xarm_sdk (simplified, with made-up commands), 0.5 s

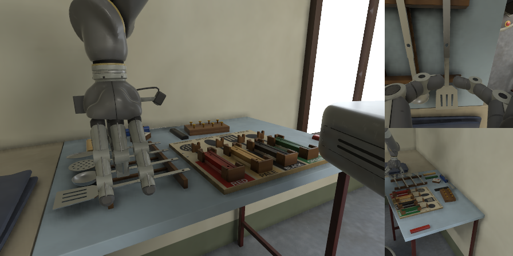R 234 507 58, -5 -2 -100, -93 -37 6, 13, tips 0 -20 157, 30 125 157, 0 17 160, -30 122 160. Camera -166 371 248, 97 -2 -26, -3 -100 -2
arm.set_servo_cartesian([234.4, 506.5, 58.4, 176.7, 0.0, -68.4])
arm.set_gripper_position(75)
arm.move_thumb(0.0, -19.7, 157.5)
arm.move_index(30.3, 124.7, 156.8)
arm.move_middle(0.0, 17.0, 160.0)
arm.move_ring(-30.3, 121.5, 159.8)

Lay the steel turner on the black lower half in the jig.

arm.set_servo_cartesian([230.9, 514.6, 48.5, 176.8, 0.2, -66.1])
arm.set_gripper_position(77)
arm.move_index(30.3, 124.9, 156.6)
arm.move_middle(0.0, 17.3, 160.2)
arm.move_ring(-30.3, 125.8, 155.6)
